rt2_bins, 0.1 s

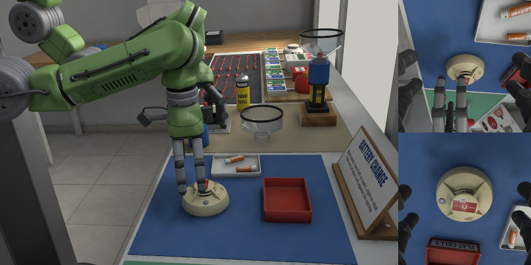R 477 15 89, 0 0 -100, -41 91 0, 114, tips 18 -65 147, 18 65 147, -18 65 147, -18 -65 147. L 443 158 123, 16 -39 -91, 94 35 2, 102, tips 18 59 147, 18 -59 147, -18 -59 147, -18 59 146. Base. Camera 747 -548 465, -36 83 -43, 93 36 -9

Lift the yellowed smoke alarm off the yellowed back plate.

0 131 130 122 128 128 128 29 128 130 128 128 127 128 128 127 128 128 129 128 128 128 128 128 128 128 49 128 128 128 128 128 128 128 128 128 128 128 128 128 128 128
